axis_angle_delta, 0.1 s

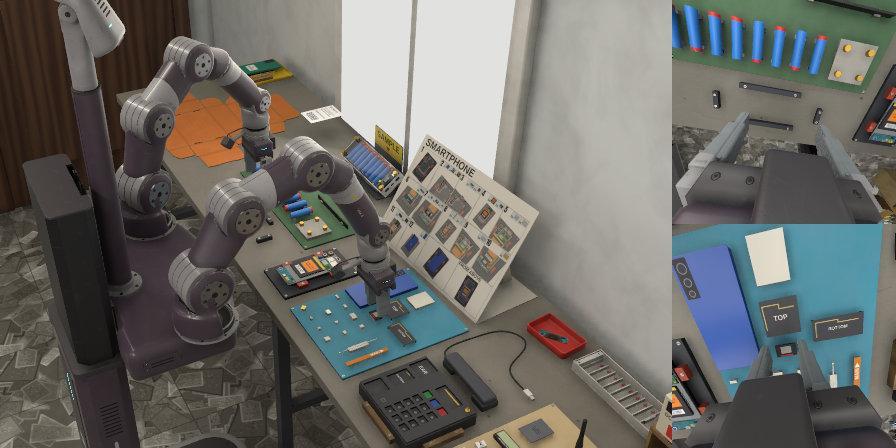R 486 -150 37, 10 0 -99, 1 -100 0, 38. L 407 348 134, 0 0 -100, 0 -100 0, 94. Base. Camera -323 -1472 1354, 38 72 -58, 89 -46 0

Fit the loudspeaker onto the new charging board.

right position: 0.0 0.0 0.0; rotation: -0.48 -0.62 0.61 0.3
left position: 0.0 0.0 0.0
base: 0.0 0.0 0.0
